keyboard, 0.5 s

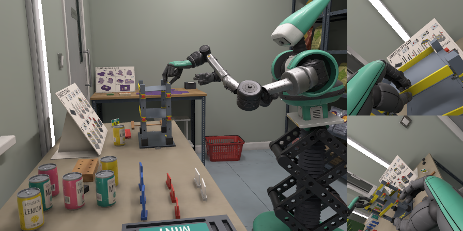R 173 149 1874, -14 -1 -99, -99 9 14, 37, tips 15 21 125, 24 72 126, 7 73 126, -10 40 66, -21 39 60. L -27 139 1422, -41 90 -11, 89 43 17, 0, tips 16 -41 123, 24 -52 125, 7 -54 125, -10 -43 56, -22 -42 51. Base. Camera 1229, 0 20 98, 100 2 0

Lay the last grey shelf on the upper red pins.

L> d2 f4 i1 j3
